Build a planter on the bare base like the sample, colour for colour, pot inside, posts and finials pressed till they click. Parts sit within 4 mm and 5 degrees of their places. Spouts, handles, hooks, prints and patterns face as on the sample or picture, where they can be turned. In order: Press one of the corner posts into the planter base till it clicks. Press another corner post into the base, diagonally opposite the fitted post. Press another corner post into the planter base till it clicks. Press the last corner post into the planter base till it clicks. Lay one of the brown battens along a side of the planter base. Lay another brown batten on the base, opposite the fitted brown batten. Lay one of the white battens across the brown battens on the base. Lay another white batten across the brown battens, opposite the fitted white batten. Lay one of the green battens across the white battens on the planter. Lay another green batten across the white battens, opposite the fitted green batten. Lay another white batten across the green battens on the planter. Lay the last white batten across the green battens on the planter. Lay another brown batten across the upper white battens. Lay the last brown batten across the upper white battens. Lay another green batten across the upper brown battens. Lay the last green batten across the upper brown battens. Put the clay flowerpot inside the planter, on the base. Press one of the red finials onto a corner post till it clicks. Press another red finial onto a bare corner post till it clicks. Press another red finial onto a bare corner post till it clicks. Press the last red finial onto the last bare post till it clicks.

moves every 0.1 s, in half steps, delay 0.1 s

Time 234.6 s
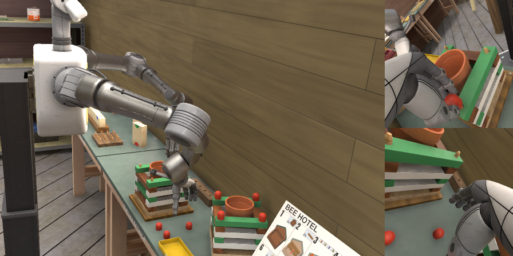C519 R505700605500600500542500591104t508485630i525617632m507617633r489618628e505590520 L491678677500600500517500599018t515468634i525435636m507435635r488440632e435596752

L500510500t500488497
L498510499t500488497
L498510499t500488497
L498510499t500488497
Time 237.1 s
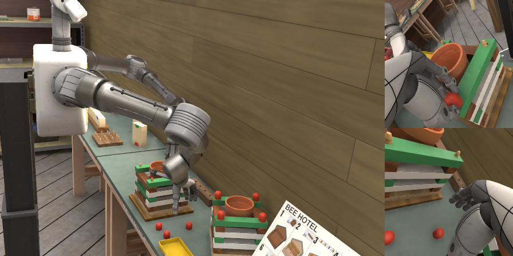C519 R506700605500600500542500591104t508485630i525617632m507617633r489618628e505590520 L492683677500600500517500599018t516468633i530434636m506434635r488440632e436599751

Lt500503499i500495499m500495500r500494500
Lt499506500i498490499m500491500r500490500
Lt499506500i496492500m500493500r500490500
Lt499503501m501497501r500492500
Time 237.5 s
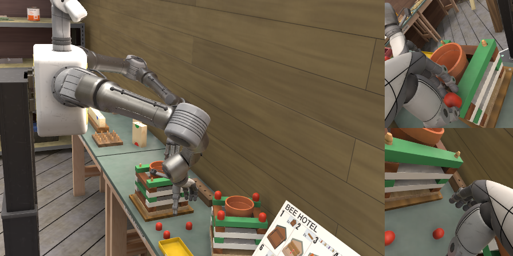C519 R505700605500600500542500591104t508485630i525617632m507617633r489618628e505590520 L491683677500600500517500599029t515472633i529427635m506427635r488431631e436599751

Lt500499501i497500501
hold
Li499501500
hold
hold
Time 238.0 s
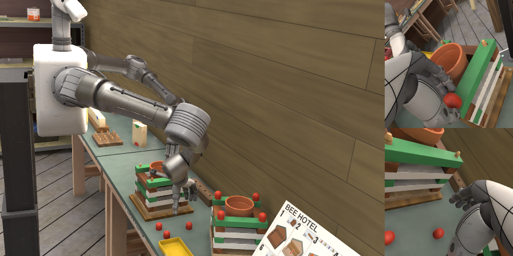C519 R505700605500600500542500591104t508485630i525617632m507617633r489618628e505590520 L491683677500600500517500599031t515473634i525426636m507426636r488426632e436599751

R497474501e499484493 L497472501
R495448504e498468487 L496448507500498500500
R491422513500498500500 L492442536500492500500
R480412528500496500500t500498499i500502499m500502499r500501499 L487456570500486500500
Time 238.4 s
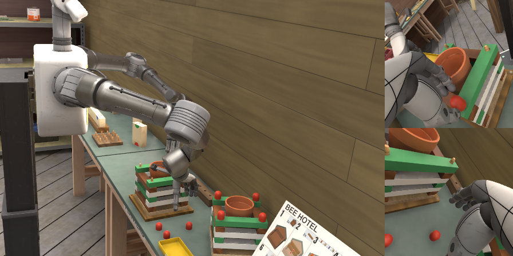C519 R505691606500600500542500591104t508485630i525617632m507617633r489618628e504584518 L491675679500600500515500599031t515473634i525426635m507426636r488426632e433594754

R471414550500494500500i500502498m500503498r500502499 L485472599498480499500e439474542
R462428570499492502500m500503499 L485486608498478499500e435474540
R455448583497492501500t500499499 L486492611500478500500
R452462588497490501500 L487494604502478501500
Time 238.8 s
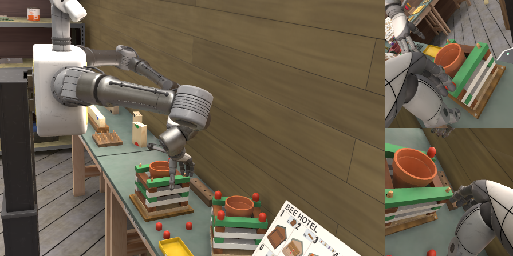C519 R498676619500600499538501593104t508483629i525619631m507620631r489620628e508577526 L488671700500600499500501600031t515473634i525426635m507426636r488426632e420589762

R449470591499490502500 L489494583502482501500
R449472591499490502500 L490494556500488500500
R449474591499490502500 L495496527500494500500
R452476590500490500500e522498610 L498496508
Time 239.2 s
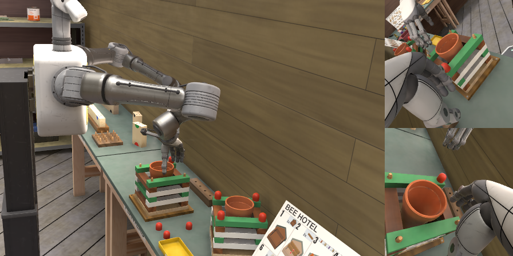C519 R488671638499600497531503595104t508483629i525619631m507621631r489620628e515579545 L487671713500600499491501600031t515473634i525426635m507426636r488426631e412587766

R454490582500490500500e516506602
R460506569500492500500
R474526543500496500500
R486534517500498500500
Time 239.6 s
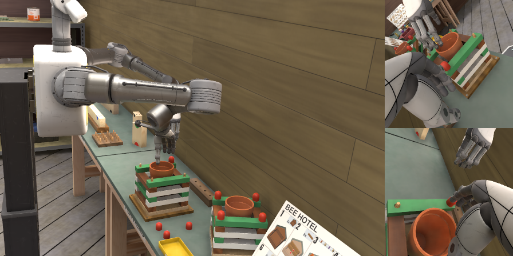C519 R481672653499600496526504597104t508483629i525619630m507621631r489620628e517582563 L487671714500600500491500600031t515473634i525426635m507426636r488426632e412587766

R496526500
hold
hold
hold
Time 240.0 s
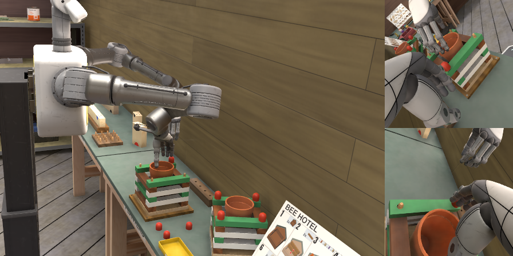C519 R480675653499600496525504597104t508483629i525619631m507621631r489620628e517585564 L487670713500600500491500600031t515473634i525426635m507426636r488426632e412587766

R498512499500498500500t500501501m500497501r500498501
R499526497500494500500t500501500i500501499m500499500
R500534496500492500500t500506502i499498501m500497501
R500530496503494499500t500501501i500501501m500499501
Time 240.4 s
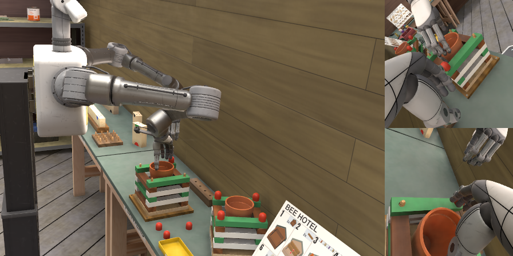C519 R480679653499600496522504597104t508485629i525619630m507619632r489618628e516587565 L487671713500600500491500600031t515473634i525426635m507426636r488426632e412587766

R500522496502496501500i500501500m499500500
R497512496500498500500t499507502i500497501m500497501
R499504497t500500501i500497501m500499500
Rt500499499
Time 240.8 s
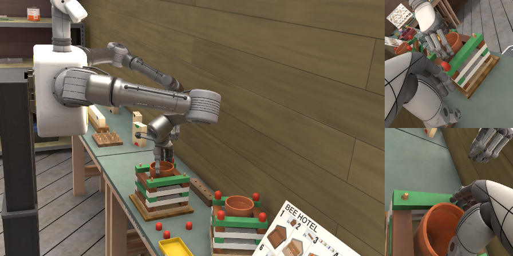C519 R481683653499600496520504598104t509489632i525617632m507616633r489618628e516589565 L487670713500600500491500600031t515473634i525426635m507426636r488426632e412587766

Rt500496499m500501500
Rt500502501m500499501r500499501
Rt500504502i500496502m500496502r500496503
Rt501505502m500495502r500495503
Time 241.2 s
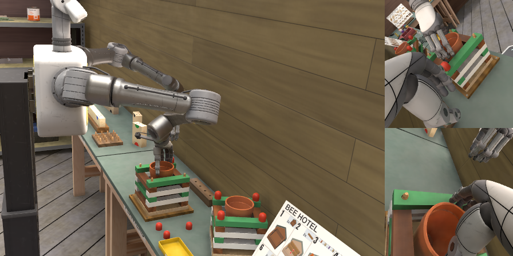C519 R481683653499600496520504598104t508487632i525616632m507616634r489617630e516589564 L487671713500600500491500600031t515473634i525426635m507426636r488426632e412587766

Rt501505502i500496503m500495502r500494502
Ri500497502m500496501r500493500
Rt500499500i500497502m500496501
Ri500496501m500495500r500496500
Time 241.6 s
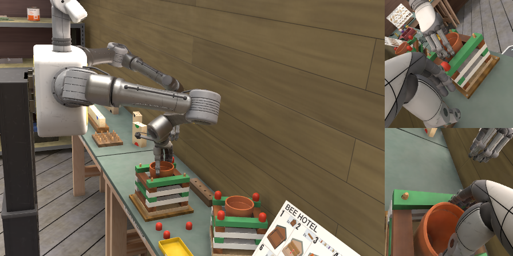C519 R481683653499600496520504598104t509490633i525612635m506610635r489608631e516589564 L487670713500600500491500600031t515473634i525426635m507426636r488426632e412587766

Ri500495501m500495500r500495500
Ri500501500m500496500r500494500
R497500496m500495500
Ri500504499m500495500r500495500
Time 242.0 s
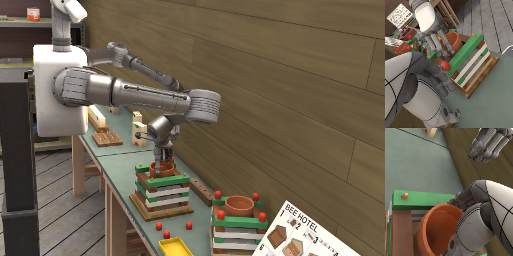C519 R481683653499600497520504598104t508487632i525609636m506605635r489603631e516589564 L487671713500600500491500600031t515473634i525426635m507426636r488426632e412587766

Rt500507502i500501500m500499500r500501500
Rt500516504i500495501m500497500
Rt500524505i499490503m500495500
Rt500524504i499490502m500492500r500497501
Rt499522504m500490500r500493501
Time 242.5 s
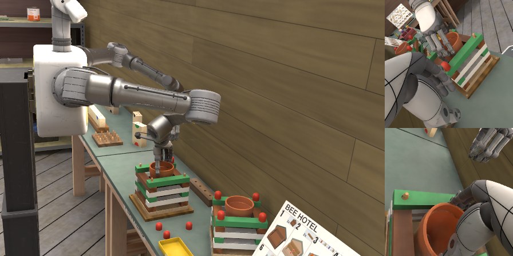C519 R481683653499600496520504598099t509491633i525607636m506607635r489605631e516589565 L487670713500600500491500600031t515473634i525426635m507426636r488426632e412587766

Rt499521503m500489500
R498496499t499521503r500494501
R498494499t499521503
R500492500t499521503
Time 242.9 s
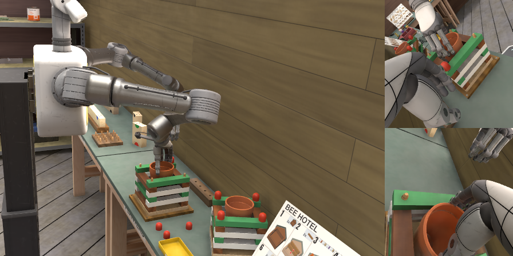C519 R481683653499600496520504598098t509492633i525606637m506606635r489604632e516589565 L487671713500600500491500600031t515473634i525426635m507426636r488426632e412587766

R502490501t498521503r501495500
Rt498521503
Rt498521503
Rt498521503
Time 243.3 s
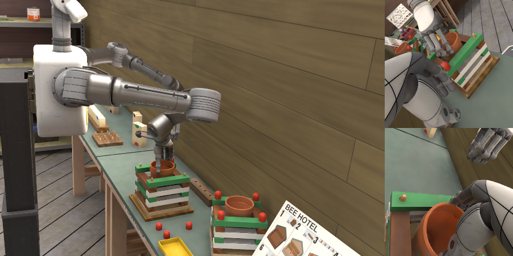C519 R481682653499600496520504598098t509492633i525606637m506606635r489604631e516588565 L487671713500600500491500600031t515473634i525426635m507426636r488426632e412587766

Rt498521503
Rt497520503
R499500497t497520503
R499504497t497520503
R497504496t497520503
R497504496t497520503
Rt497521503
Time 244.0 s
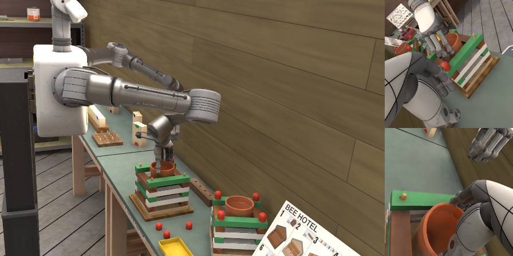C519 R481683653499600496520504598098t509491633i525605637m506606635r489603631e516589565 L487671713500600500491500600031t515473634i525426635m507426636r488426632e412587766

Rt497515502i500495501m500492500r500496500
Rt499505501i500499500m500498500r500499500
Rt500500501i500501500m500501500r500501500
R498500499t500500501
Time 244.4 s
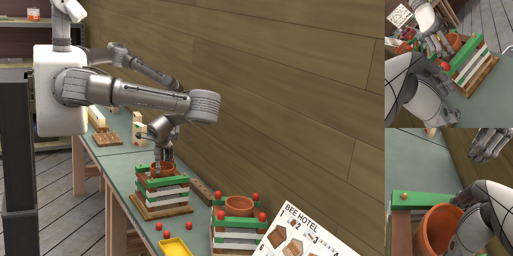C519 R481683653499600497520503598101t509489633i525606637m506606635r489604631e516589565 L487671713500600500491500600031t515473634i525426635m507426636r488426632e412587766

Rt500501500i500501500m500501500r500502500
Rt500501500i500501500m500502500
Rt500498499i500503499m500503500r500503500
Rt499495497i500508496m500509498r500508500
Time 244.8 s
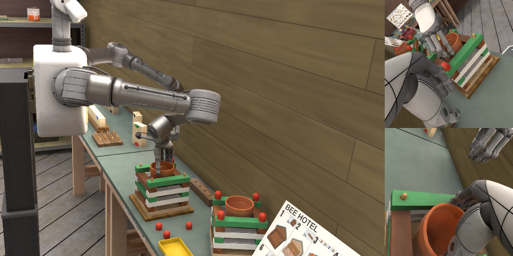C519 R481683653499600497520504598104t508488632i525609636m506609635r489606631e516590565 L487671713500600500491500600031t515473634i525426635m507426636r488426632e412587766

Rt499494497i500513494m500509498r500512498
Rt500497498i500515492
Rt500501500i500509496r500505498
Ri500499500
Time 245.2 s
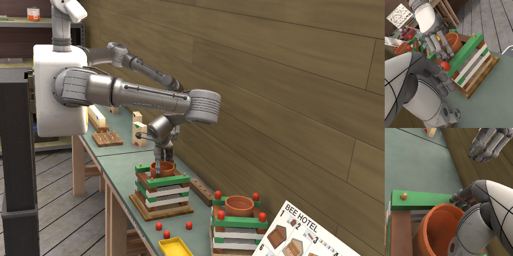C519 R481683653499600496520504598104t508484630i525622630m506617633r489617629e516590565 L487671713500600500491500600031t515473634i525426635m507426636r488426632e412587766

hold
hold
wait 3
R498498495
hold
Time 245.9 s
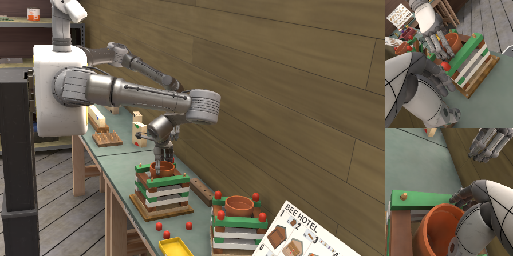C519 R481683653499600496520504598104t508485630i525618632m506617633r489618629e516589565 L487671713500600500491500600031t515473634i525426635m507426636r488426632e412587766

hold
hold
R499478497
R499456497
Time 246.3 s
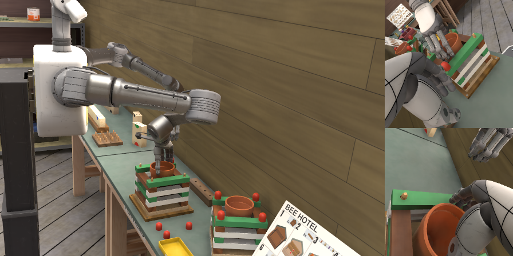C519 R481683653499600496520504598104t508485630i525618632m506617633r489618629e516588565 L487671713500600500491500600031t515473634i525426635m507426636r488426631e412587766

R497448496
R496456498
R496472498
hold
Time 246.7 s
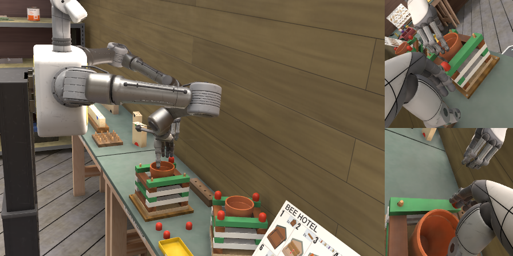C519 R481674653500600497520503598104t508485630i525618633m506617633r489618629e517581564 L487670713500600500491500600031t515473634i525426635m507426636r488426632e412587766

hold
hold
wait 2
Rt500500501i500499500
Rt500502501i500497501m500499500r500499500
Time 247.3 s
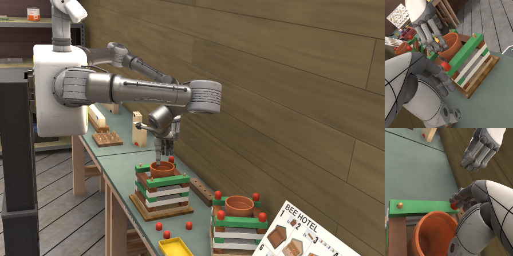C519 R481673653499600496520504598104t508485630i525617633m506617633r489618629e517581564 L487671713500600500491500600031t515473634i525426635m507426636r488426631e412587766

Rt500504502i500496502m500497501r500498501
Rt501505502i500496502m500496502r500496502
Rm500496502
hold
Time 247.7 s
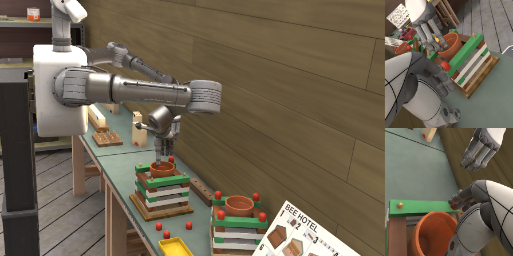C519 R481673653499600496520504598104t509490633i525613635m506613635r489614631e517581564 L487671713500600500491500600031t515473634i525426635m507426636r488426632e412587766

hold
hold
R507476488500502500500t501505501i500496501m500498500r500497500
R516458475502508501500t501509501i500492501m500495500r500494500
R537472447503516499500t502511501i500490501m500492500r500491500
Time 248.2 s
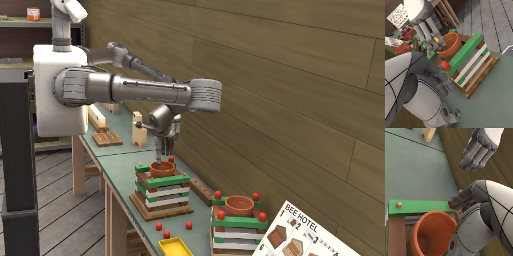C519 R483669651499600497522503597098t510495634i525608636m506610635r489611631e517578561 L487671714500600500491500600031t515473634i525426635m507426636r488426632e412587766

R553502422503524499500t502511500i500490500m500490500r500490500
R566522408503528499500t502510500i500490500m500489500r500489500
R566528408503528499500t502510500i500490499m500489500r500489500
R566530411501528498500t502510500i500490500m500489500r500489500
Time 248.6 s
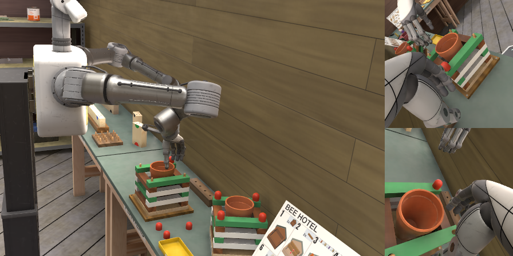C519 R495672635499600499539501592071t512508634i525595636m506597635r489597631e513579540 L487670713500600500491500600031t515473634i525426635m507426636r488426632e412587766

R566532411501530498500t502511500i500490500m500489500r500489500e474504418
R563536413501528498500t502511500i500490500m500489500r500489500e474506427
R557546419501526498500t501509500i500489500m500489500r500489500
R547562434500522500500t501507500i500495500m500489500r500490500
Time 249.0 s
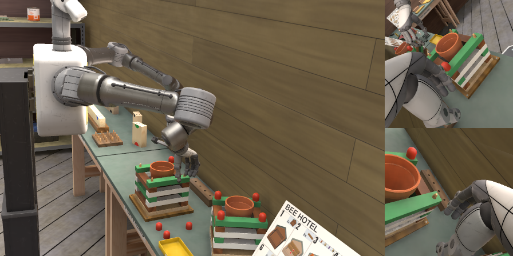C519 R508680617500600500557500582045t514521634i525582636m506583635r489583631e508581524 L487671713500600500491500600031t515473634i525426635m507426636r488426632e412587766

R537574449500516500500t500501500i500495500m500495500r500495500
R523588467499510497500t500502500i500497500m500496500r500497500
R511592483499506497500t500501500m500499500
R501592494t500509499i500494499m500497499
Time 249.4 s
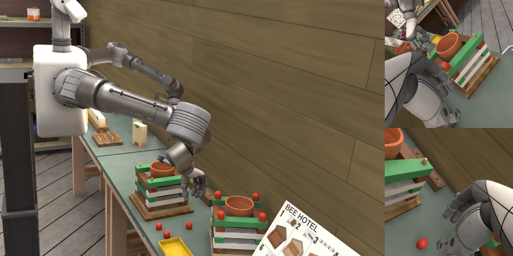C519 R514697610500600500564500577036t514524634i525577636m506576635r489577631e505593521 L487670713500600500491500600031t515473634i525426635m507426636r488426632e412587766

R498588499t500501500i500499500m501500500
R496574503i500501500
R497556501m500501500e485558506
R498530499e486538497
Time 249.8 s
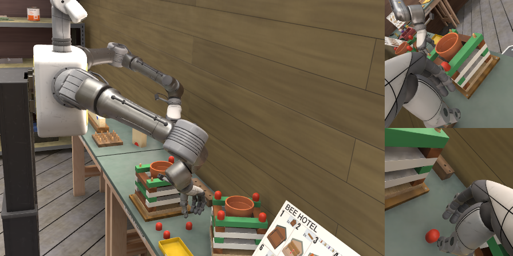C519 R514713610500600500564500577034t515526634i525576635m507576635r489577631e503606523 L487670713500600500491500600031t515473634i525426635m507426636r488426632e412587766

R496510498
hold
hold
hold
hold
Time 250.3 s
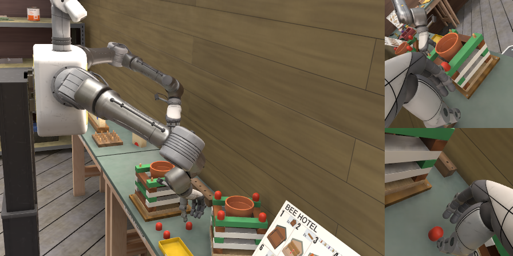C519 R514714610500600500564500577035t514525634i525576635m506576635r489577631e502608522 L487671713500600500491500600031t515473634i525426635m507426636r488426632e412587766

R497498501
R499498502
hold
hold
hold
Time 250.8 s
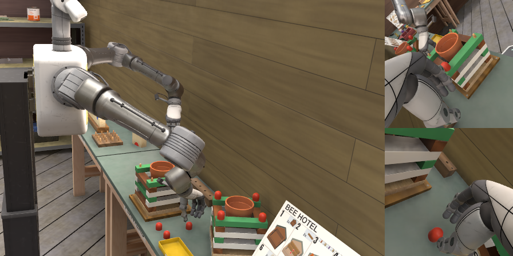C519 R514714610500600500564500577035t514525634i525576635m506576635r489577631e502608523 L487670713500600500491500600031t515473634i525426635m507426636r488426632e412587766

R497516501e495520502
R497534501e484544500
R496544498e479552498
R496538498e480544498
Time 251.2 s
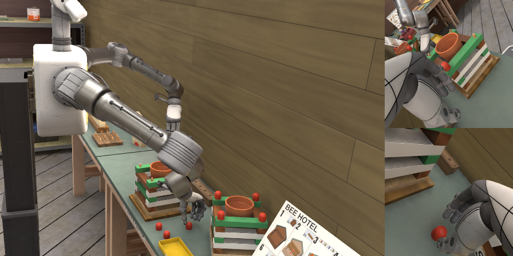C519 R514720610500600500564500577035t514525634i525576635m506576635r489577631e499615522 L487670713500600500491500600031t515473634i525426635m507426636r488426632e412587766

R498526499e487530500
R499512502
hold
R498498499
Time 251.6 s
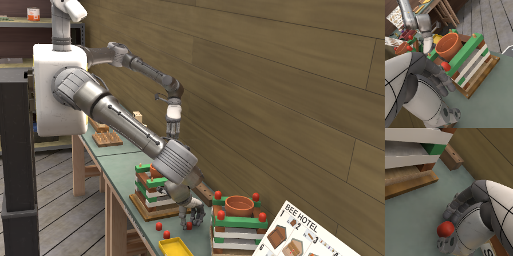C519 R514724611500600500564500577035t514525634i525576635m506576635r489577631e497619522 L487670713500600500491500600031t515473634i525426635m507426636r488426632e412587766

hold
Rt500503500i500496500m500497500r500497500
Rt501505500i500495500m500496500r500496500
Ri500495500m500496500r500496500
Rt501504500i500495500m500496500r500496500
